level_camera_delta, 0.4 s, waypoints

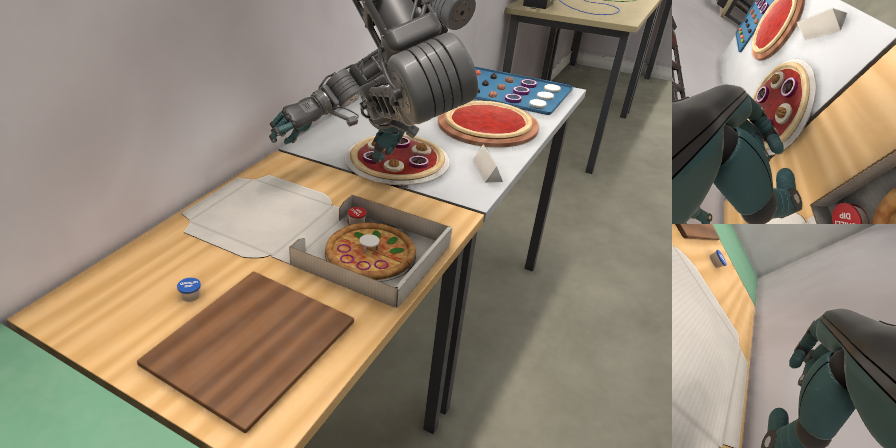R -147 691 1406, -67 75 -3, -44 -43 -79, 29, tips 16 16 107, 16 77 107, 6 43 74, -10 41 66. L 105 640 1228, -26 95 14, -50 -1 -87, 9, tips 17 -30 106, 18 -64 108, 6 -43 75, -10 -40 66. Base. Camera 811, 0 55 83, 100 0 0

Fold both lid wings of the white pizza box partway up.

R500500500500500500501t500500500i500500500m500501500r500500500 L500500500500500500501t500500499i500500500m500499500r500500500 B500499475
